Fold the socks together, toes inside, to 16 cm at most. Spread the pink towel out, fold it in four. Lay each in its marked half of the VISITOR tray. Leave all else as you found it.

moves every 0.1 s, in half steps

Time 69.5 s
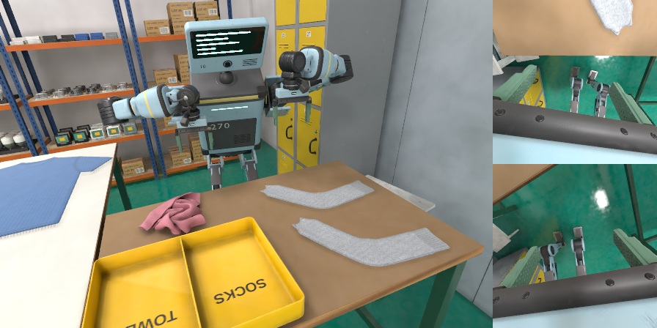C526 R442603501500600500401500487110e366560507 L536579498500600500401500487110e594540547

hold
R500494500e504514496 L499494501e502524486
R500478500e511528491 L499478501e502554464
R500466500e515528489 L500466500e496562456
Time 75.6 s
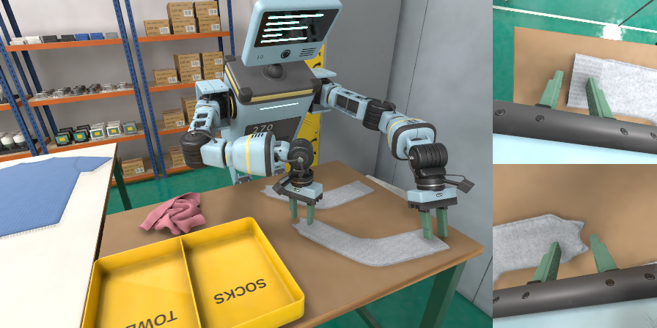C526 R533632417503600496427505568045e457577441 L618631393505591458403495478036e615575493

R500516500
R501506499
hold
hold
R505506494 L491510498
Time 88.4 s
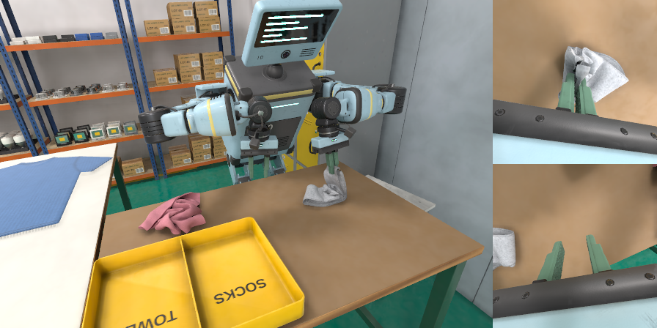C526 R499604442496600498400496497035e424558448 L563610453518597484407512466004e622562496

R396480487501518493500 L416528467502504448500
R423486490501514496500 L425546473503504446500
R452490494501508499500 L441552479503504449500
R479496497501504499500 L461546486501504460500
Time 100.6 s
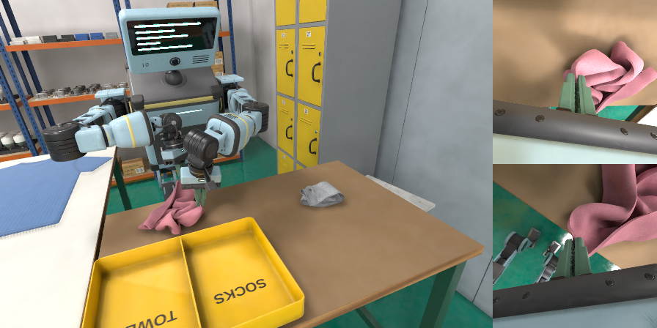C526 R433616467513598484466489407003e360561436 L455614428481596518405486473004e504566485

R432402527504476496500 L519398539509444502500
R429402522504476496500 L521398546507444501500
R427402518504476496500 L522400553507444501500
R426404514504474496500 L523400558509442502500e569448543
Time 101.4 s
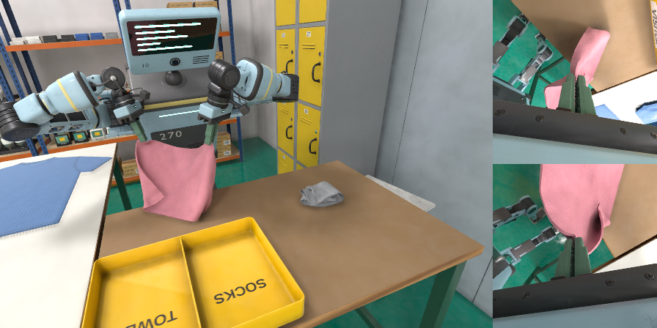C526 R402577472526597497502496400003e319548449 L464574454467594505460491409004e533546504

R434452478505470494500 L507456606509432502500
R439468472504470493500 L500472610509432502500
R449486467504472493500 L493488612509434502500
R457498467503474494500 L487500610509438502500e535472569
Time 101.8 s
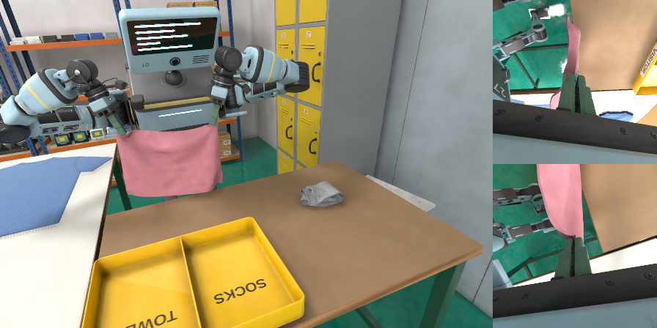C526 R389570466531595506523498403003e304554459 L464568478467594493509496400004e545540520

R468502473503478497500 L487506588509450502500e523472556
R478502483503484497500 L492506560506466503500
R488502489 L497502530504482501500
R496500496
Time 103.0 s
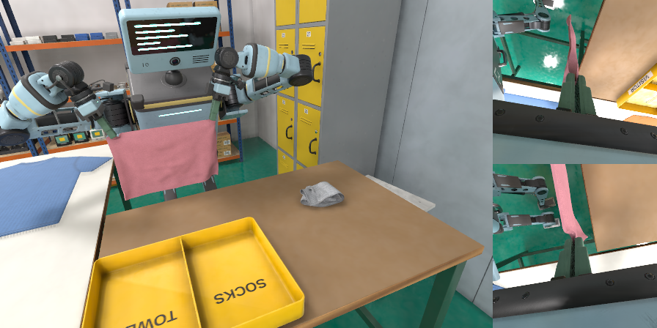C526 R384570462533594511535499406003e299557463 L462569492468594488535500406004e548536529

hold
hold
hold
hold
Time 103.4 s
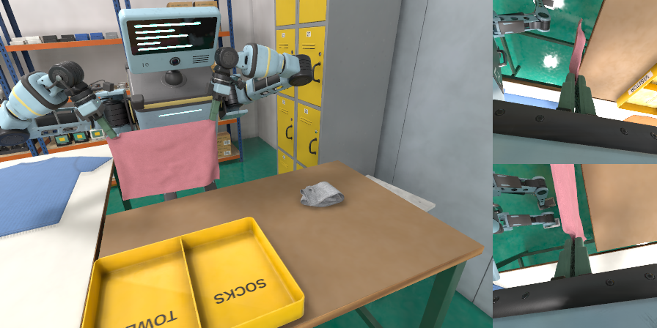C526 R384570462533594511535499406003e299557463 L462569492468594488535500406004e548536529

hold
hold
hold
hold
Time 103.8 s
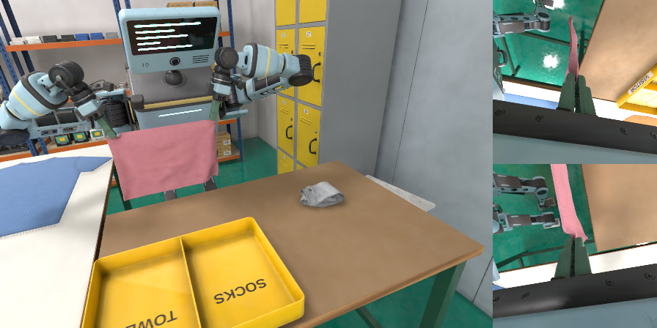C526 R384570462533594511535499406003e299557463 L462569492468594488535500406004e548536529

hold
hold
hold
hold
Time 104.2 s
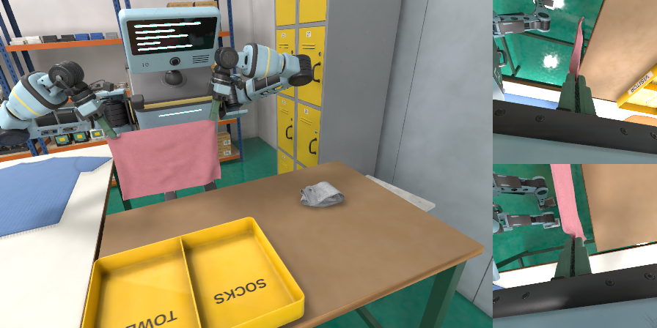C526 R384570462533594511535499406003e299557463 L462569492468594488535500406004e548536529

hold
hold
hold
hold
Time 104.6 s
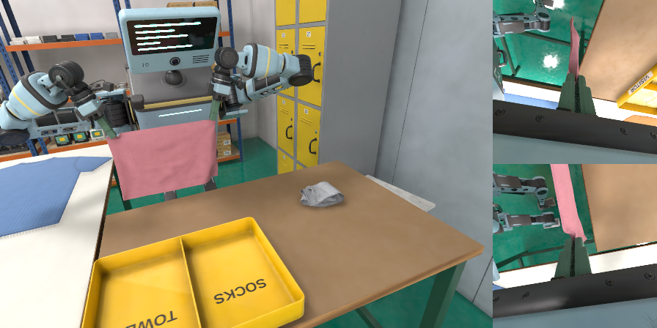C526 R384570462533594511535499406003e299557463 L462569492468594488535500406004e548536529

hold
hold
hold
hold
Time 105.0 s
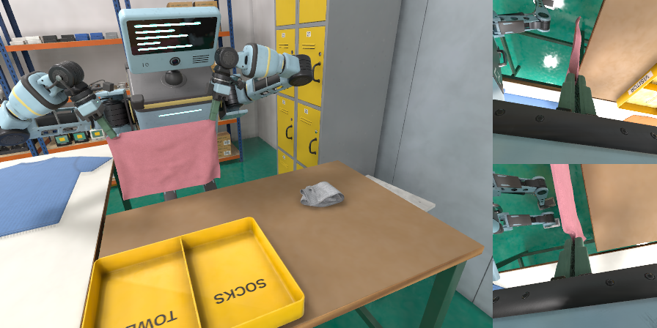C526 R384570462533594511535499406003e299557463 L462569492468594488535500406004e548536529

hold
hold
hold
hold
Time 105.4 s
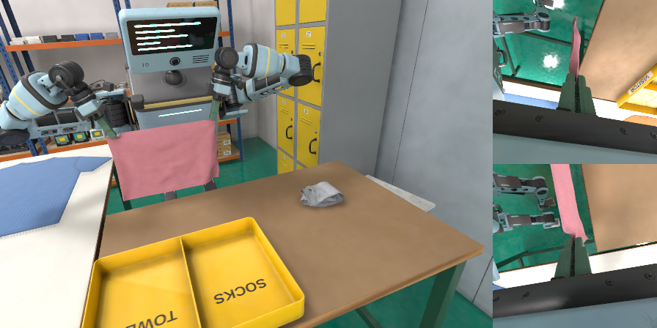C526 R384570462533594511535499406003e299557463 L462569492468594488535500406004e548536529

hold
hold
hold
hold
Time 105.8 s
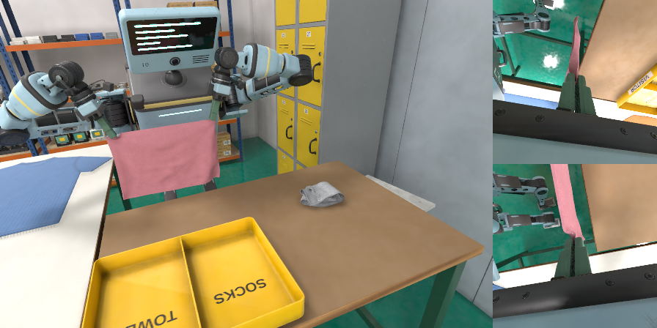C526 R384570462533594511535499406003e299557463 L462569492468594488535500406004e548536529

hold
hold
hold
hold
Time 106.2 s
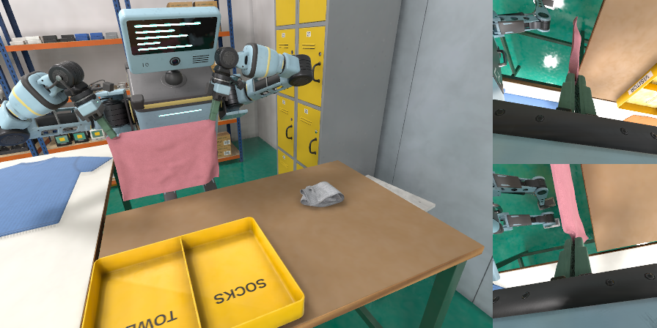C526 R384570462533594511535499406003e299557463 L462569492468594488535500406004e548536529

hold
hold
hold
hold
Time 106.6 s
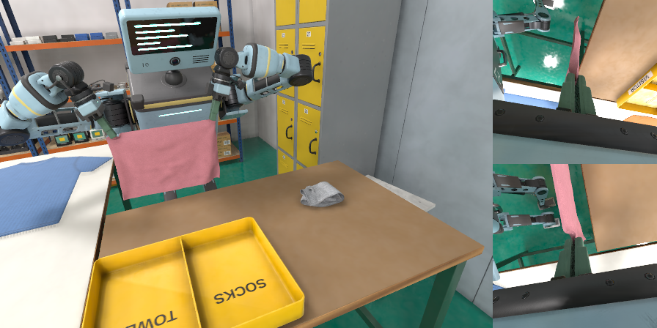C526 R384570462533594511535499406003e299557463 L462569492468594488535500406004e548536529

hold
hold
hold
hold
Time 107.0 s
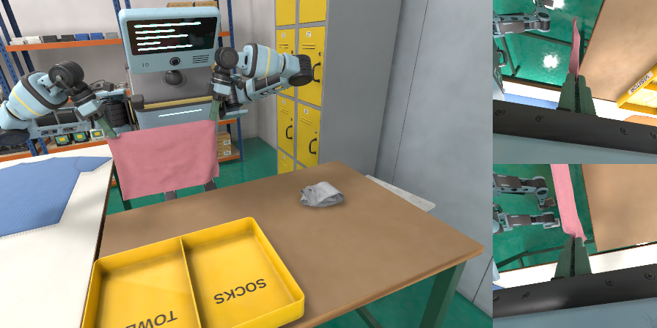C526 R384570462533594511535499406003e299557463 L462569492468594488535500406004e548536529

hold
hold
hold
hold
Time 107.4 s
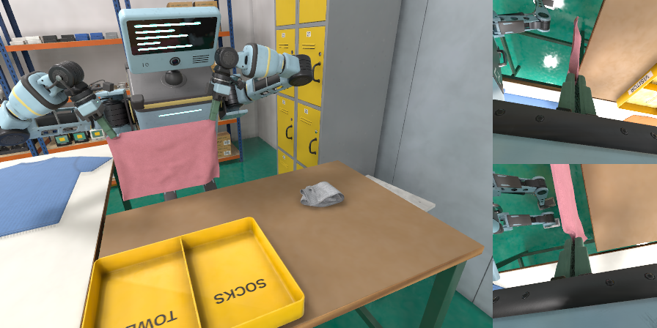C526 R384570462533594511535499406003e299557463 L462569492468594488535500406004e548536529

R505512486499500501500 L508512485499502499500
R511526470 L517526467497502497500
R523542442496500499500 L527544441494500497500
R530554419493500499500 L536556419493500496500
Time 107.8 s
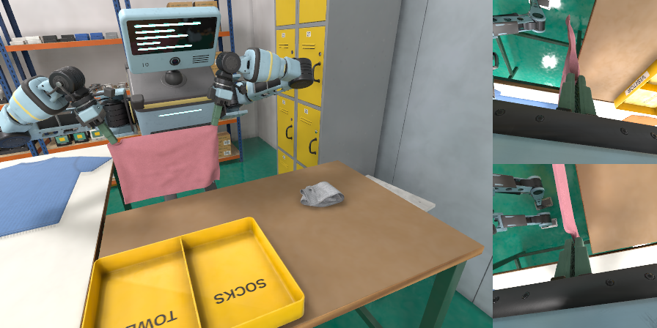C526 R387575456533594510535498406003e301559461 L465574485469594486535498406004e549540527

R534562406490500499500 L538564407491500495500
R535562405489500498500e522522479 L539566403488500495500e496532480
R535564405487500496500e520520481 L539566403487500494500
R535566405486500495500 L539568406487500494500
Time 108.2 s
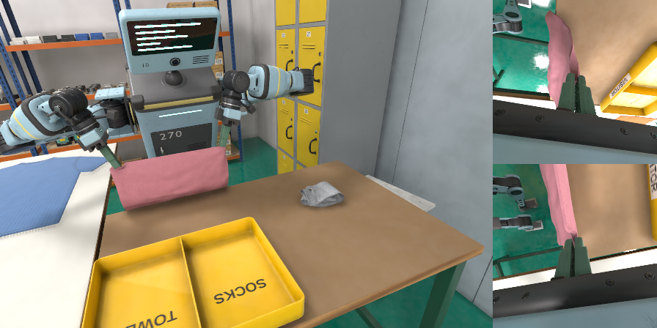C526 R394589436535594504535491407003e306564456 L473587465471594480534491407004e549548523

R535570408486500495500 L538574407487500494500
R534576409486502495500 L538580410487500494500
R531580412486502495500 L535582413485500492500
R530582416486502495500 L535584416485500492500
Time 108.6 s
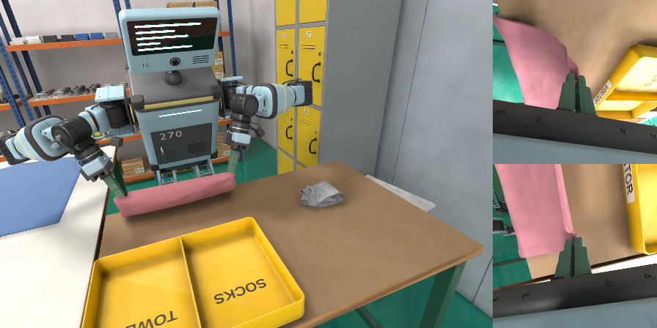C526 R401605417538592496535481408003e312571452 L480603447474592472534481408004e547557517

R530582416483502495500e529530486 L534586418483500492500e489540476
R530584416483500495500e530530484 L534588418483500492500e482540475
R528582418483500495500 L536584419485500492500e480542474
R529576421486502495500 L534580423487500494500e479544476
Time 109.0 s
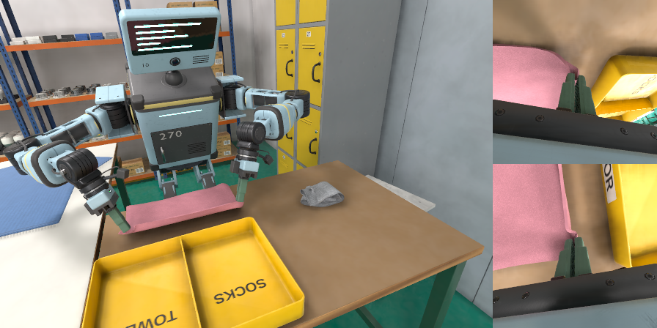C526 R407622400542590486534471411003e319578448 L486621429477590462533471410004e543566512

R524558435490502496500 L528562436490500493500e477530474
R516538455493502499500 L522540455e482522481
R506516476 L513518477e491512492
R501504490 L507508493497500497500
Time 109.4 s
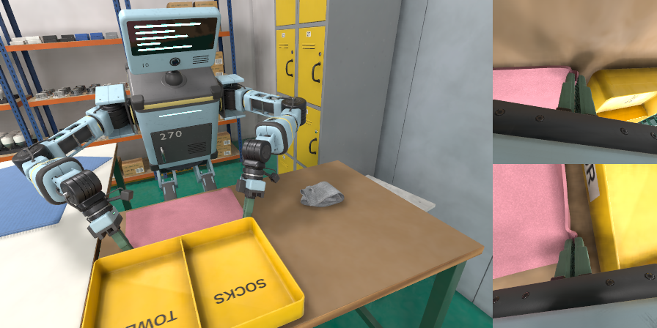C526 R411631390543588482533466412003e325583446 L490629419479589459533467412004e540571508

hold
hold
R496484504 L502488504
R494466513 L499470513
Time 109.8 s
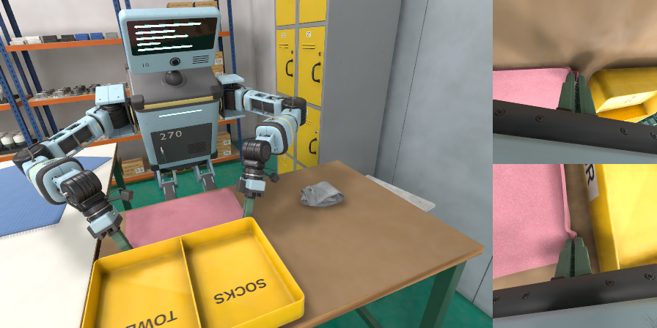C526 R411630390543588482533466412003e325582446 L490629420479588458533466412004e540570508

R487444529497500500500 L494446527497500497500
R481430545496500499500 L489432542
R475432561 L482432556497500497500
R470444572499500499500 L477446571497500497500
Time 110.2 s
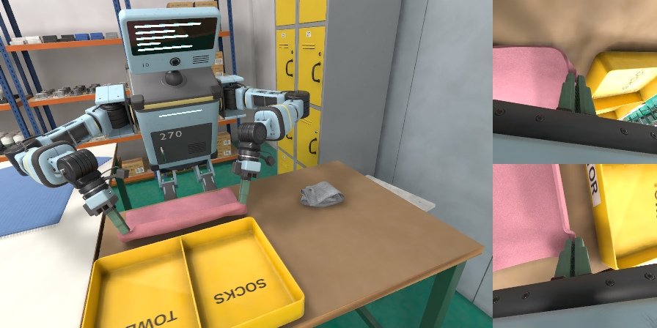C526 R408617399544588480533464413003e317578449 L487616428480588456532464413004e544564513

R467462581499500499500 L473464581497500497500e524474536
R466476588496502499500e441476541 L470476584497500497500e523478534
R463496591 L469494588497500497500e520490534
R463510591497500500500e443488551 L469512588497500497500e518502527
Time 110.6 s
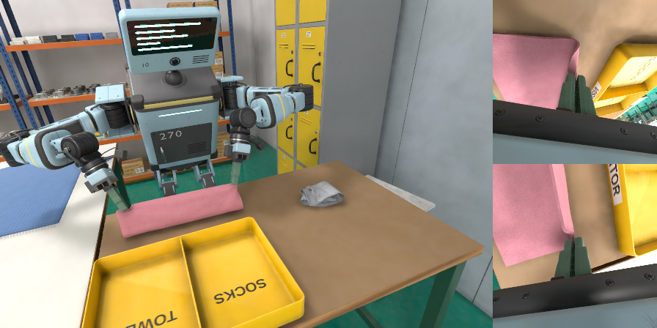C526 R401612417545587477532461414003e305573458 L480610446481587454532461414004e549560521

R466530588499500499500 L470532584497500497500e511514521
R469546582499500499500 L474548576e508526515
R474556568496500499500 L476558565497500497500e509532511
R477568558 L482572556497500497500
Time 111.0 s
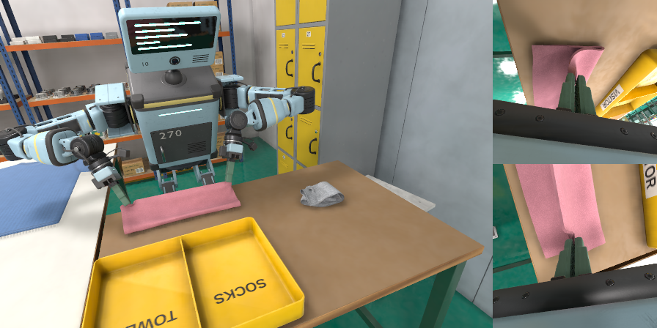C526 R394621434546586476532459415003e295573468 L474619463481586452532459415004e552565525

R484558539 L488560540
R490542523499500499500 L493542523
R495524512 L498526511
hold
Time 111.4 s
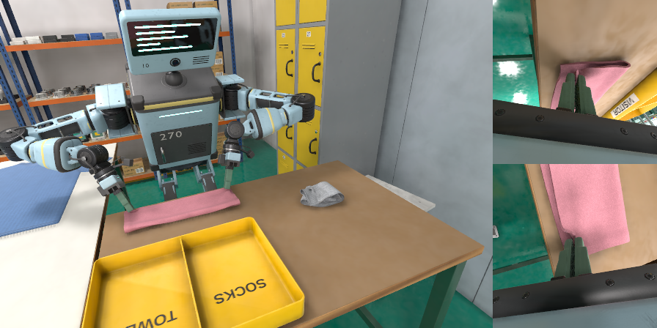C526 R392630440546585475532458415003e292574472 L472629469482585451532458415004e552572525

hold
L501502499499500499500
hold
hold
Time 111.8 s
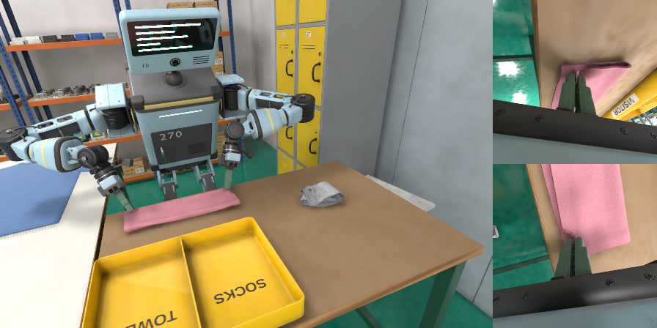C526 R392630441546585475532458415003e292574472 L472629469482585451532458415004e552572525

R500500500499502501527 L503502500500500497526
hold
R500500500500500500500 L500500500500500500500
hold
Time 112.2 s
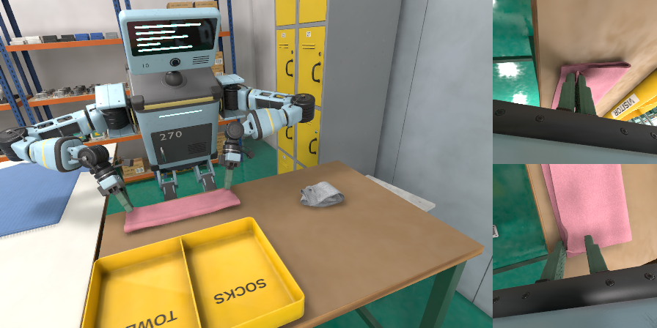C526 R392630441546585475532458415030e292575472 L472629469482585451532458415004e552572525

hold
hold
hold
L500500500
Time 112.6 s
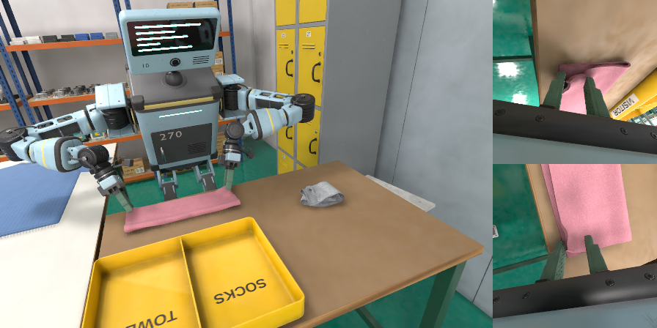C526 R392630441546585475532458415030e292574472 L472629469482585451532458415029e552572525

R500496500 L500498500
R500484500 L500486500
R500468500500502500500 L503470500
R501454499504510501500 L511450502501502499500e505462510
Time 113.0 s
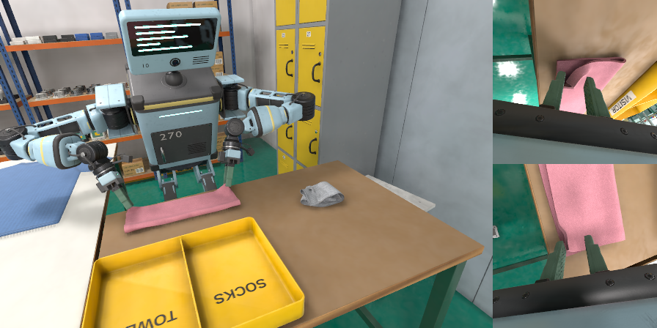C526 R392626441545585474530458414030e292574472 L472625469482585451531458415030e552570526

R501450496510522501520 L527438509506504497500e514446526
R501464490519542503500 L557440517512508492500
R504482487527560506500 L583450527519514488500
R505494483533570505500e546510450 L601456532522516488500
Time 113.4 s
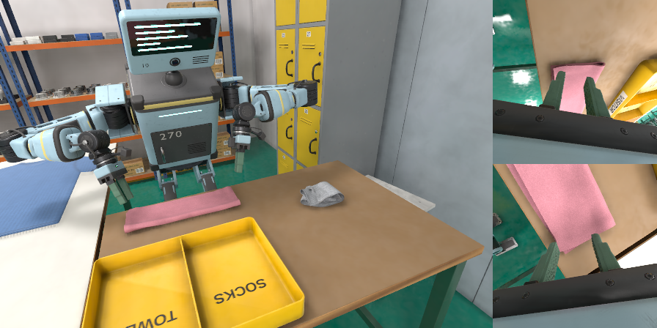C526 R393619438534590474499473404050e296574466 L486613473485591461522465409030e557560536

R505500480533574505500e547508451 L606460534525516487500
R503500481533574505500e549510455 L608460536525516487500
R505498483534574507500e547506457 L608460536525516487500
R505498483534576507500 L608460536525518485500
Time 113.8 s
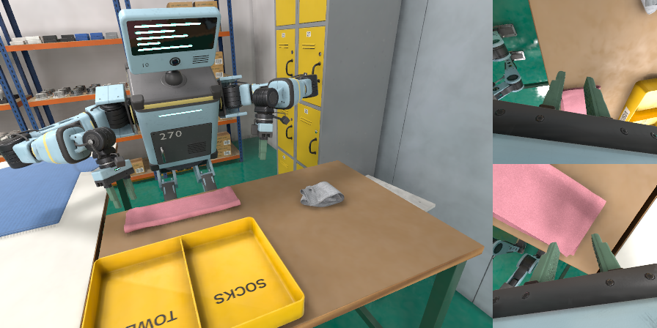C526 R393619434518597484448496415050e306575457 L509604480490597479508479403030e560556552

R503498481533576505500 L609460534525518485500
R503500481533574505500 L608460536525516485500
R503500484530570506500 L602462533523514486500
R504500487526554504500 L582470526519512488500
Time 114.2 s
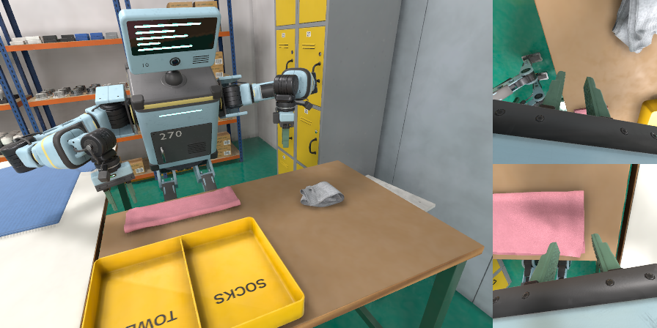C526 R394619431510600500412509454050e314577451 L530596487498600495495495400030e561555559

R502498491517538502500 L556480518512508492500
R501500496507520501500 L529490510507504495500
hold
R500500500
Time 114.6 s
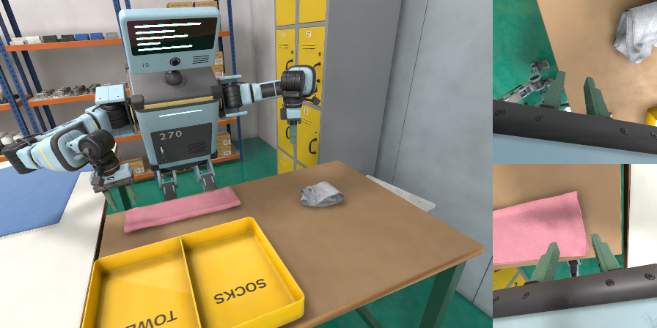C526 R394619430509599504406510466050e316577450 L536593489500600499492499400030e561554560

L500502500501500499500
R500500500
R500508500
R501520499
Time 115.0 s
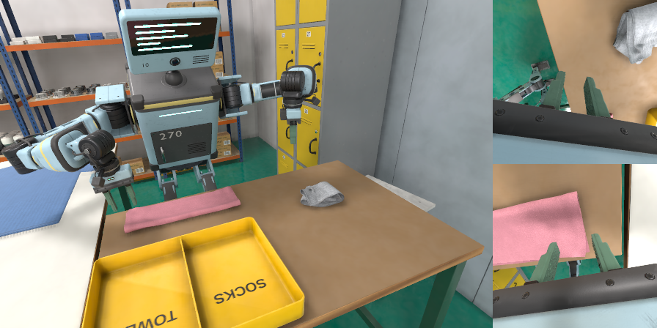C526 R394620430509599504407510466050e316577450 L536594489501600500492500400030e561554560

R503534500
R504546498500502500500
R506550500
R506548500
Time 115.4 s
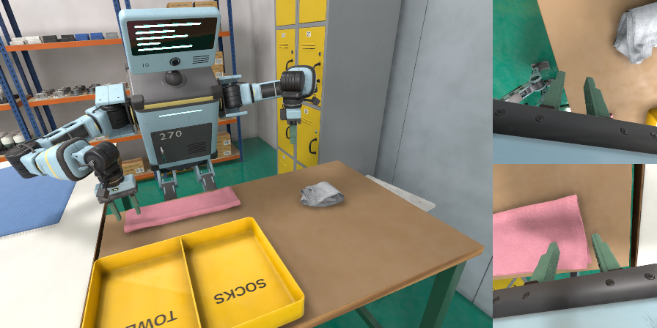C526 R395629430509599504406510467050e317581450 L536594489501600500492500400030e561554560

R503538500
R503526500e499504501
R507512501
R513506504500502500460
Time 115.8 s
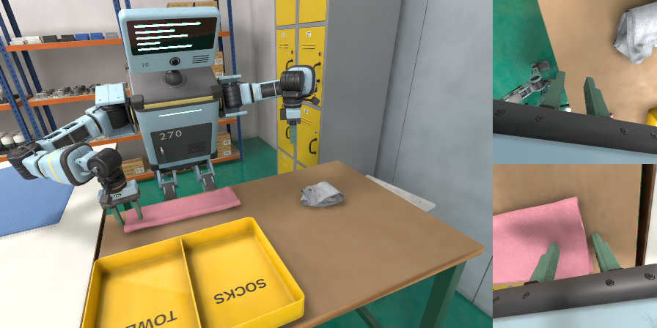C526 R396633430509600503406510467048e317583451 L535594489501600500492500400030e561554560

R519506506501500499460
R517506505500500500490
R511508502500500500490
R514506505500500500490
